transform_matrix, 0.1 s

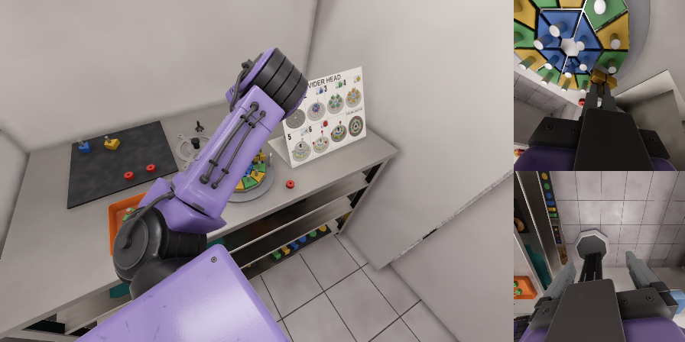R 388 -170 385, 0 0 -100, 0 -100 0, 94. L 461 525 94, 12 -23 -97, 90 45 0, 12. Base. Head 52 48. Camera 99 62 629, 41 53 -74, 79 -62 0
right matrix: 1.000 0.001 0.000 0.388 0.001 -1.000 0.001 -0.170 0.000 -0.001 -1.000 0.385; gripper: 0.094
left matrix: -0.430 0.895 0.119 0.461 0.865 0.446 -0.232 0.525 -0.261 0.003 -0.965 0.094; gripper: 0.012
base: 0.000 0.000 0.000
head: 0.906 0.838

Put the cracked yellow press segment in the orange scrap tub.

right matrix: 1.000 0.001 0.000 0.388 0.001 -1.000 0.002 -0.170 0.000 -0.002 -1.000 0.385
left matrix: -0.429 0.896 0.117 0.461 0.865 0.445 -0.232 0.526 -0.260 0.002 -0.965 0.125; gripper: 0.000
